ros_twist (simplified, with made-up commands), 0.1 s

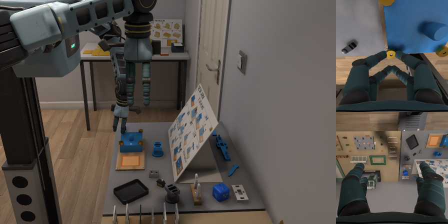R 343 -337 1292, 0 0 -100, 0 100 0, 112, tips 19 -66 131, 19 66 131, -19 66 131, -19 -66 131. L 229 237 867, -18 1 -98, -6 -100 0, 13, tips 19 13 130, 19 -17 130, -19 -5 130, -19 4 130. Base. Camera 361 -1054 1572, 7 90 -43, 100 -7 2

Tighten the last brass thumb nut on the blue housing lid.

right_twist: {linear: {x: 0.000, y: 0.000, z: 0.000}, angular: {x: 0.00, y: 0.00, z: 0.00}}
right_gripper: {position: 0.112}
right_thumb: {thumb_x: 0.000, thumb_y: 0.000, thumb_z: 0.000}
right_index: {index_x: 0.000, index_y: 0.000, index_z: 0.000}
right_middle: {middle_x: 0.000, middle_y: 0.000, middle_z: 0.000}
right_ring: {ring_x: 0.000, ring_y: 0.000, ring_z: 0.000}
left_twist: {linear: {x: 0.006, y: 0.012, z: 0.000}, angular: {x: 0.00, y: 0.00, z: -0.74}}
left_gripper: {position: 0.000}
left_thumb: {thumb_x: 0.000, thumb_y: 0.000, thumb_z: 0.000}
left_index: {index_x: 0.000, index_y: 0.000, index_z: 0.000}
left_middle: {middle_x: 0.000, middle_y: 0.000, middle_z: 0.000}
left_ring: {ring_x: 0.000, ring_y: 0.000, ring_z: 0.000}
cmd_vel: {linear: {x: 0.000, y: 0.000}, angular: {z: 0.00}}
